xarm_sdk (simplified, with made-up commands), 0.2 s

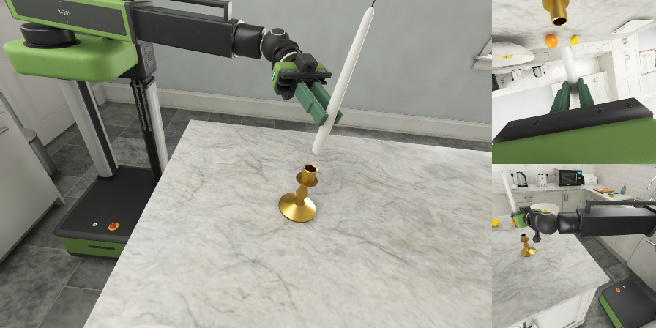R 498 839 1167, 91 36 -21, -37 93 -1, 19. Camera 880 700 1352, -77 0 -64, -6 99 9
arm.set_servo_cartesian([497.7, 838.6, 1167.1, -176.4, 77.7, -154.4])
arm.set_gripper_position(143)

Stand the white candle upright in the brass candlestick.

arm.set_servo_cartesian([497.5, 838.6, 1154.0, -176.4, 77.8, -154.4])
arm.set_gripper_position(0)
